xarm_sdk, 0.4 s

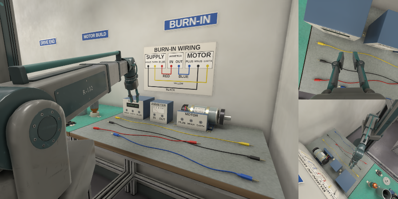R 313 699 147, 18 32 -93, 93 -37 5, 25. Base. Camera 238 -257 337, 17 97 -19, 99 -17 0
arm.set_servo_cartesian([312.8, 699.4, 146.6, 177.0, -21.1, 69.2])
arm.set_gripper_position(225)
base.move(0.0, 0.0, 0.0)

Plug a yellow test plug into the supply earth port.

arm.set_servo_cartesian([291.0, 719.9, 130.5, 177.9, -25.6, 89.4])
base.move(-0.1, 0.0, 0.0)
